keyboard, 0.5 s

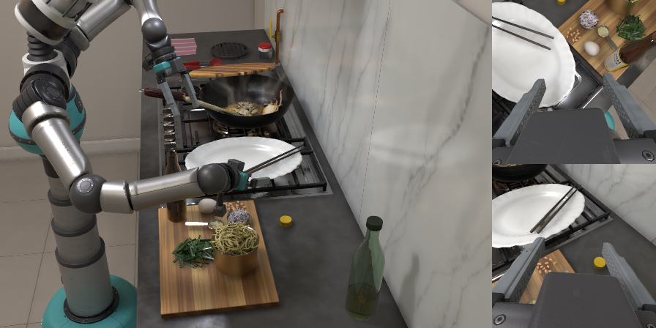R 11 840 1215, 39 49 78, 88 5 -47, 80. L -171 756 1428, 36 85 -37, -53 -14 -84, 80. Camera 1022, 0 55 83, 100 0 0

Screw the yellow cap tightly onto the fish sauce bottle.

R> d76 f34 w26 k14 e19 j12 L> a23 f74 s44 k9 e19 l13
